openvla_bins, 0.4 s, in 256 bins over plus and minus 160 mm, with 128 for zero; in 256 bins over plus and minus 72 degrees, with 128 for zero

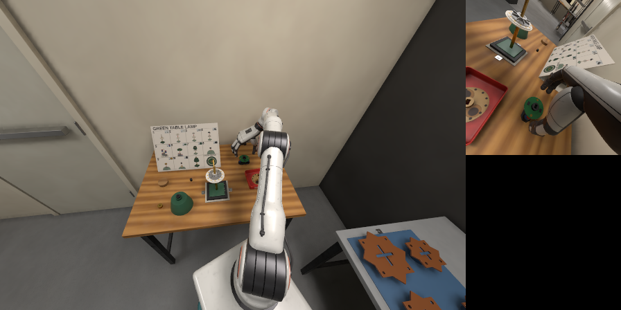R 82 -14 1046, -1 72 69, -99 8 -10, 98, tips 21 7 177, 34 126 178, 9 126 178, -14 57 94, -30 56 85. Camera 797, 0 -73 -68

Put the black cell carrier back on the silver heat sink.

128 144 142 128 128 128 182 128 128 128 128 128 128 128 128 128 128 128 128 128 128 128
